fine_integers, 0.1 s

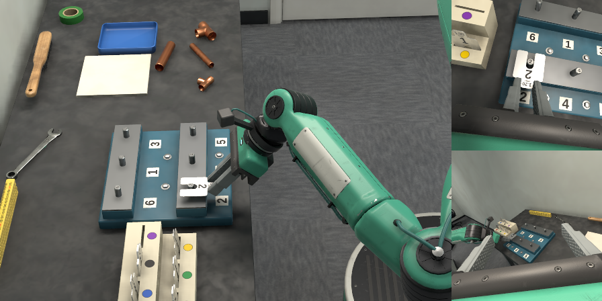R 503 -123 348, 62 77 -16, 76 -64 -12, 110. L 588 301 68, 63 6 -77, 9 -100 0, 19. Camera 473 1300 1014, 7 -75 -65, -100 -7 -3
50278,-12276,34834,-18577,-7621,-14927,11000,58755,30097,6776,-29213,-1362,-10522,1895

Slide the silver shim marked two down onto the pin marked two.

50291,-12262,34830,-18568,-7623,-14938,11000,58852,30116,5775,-29210,-1362,-10535,20
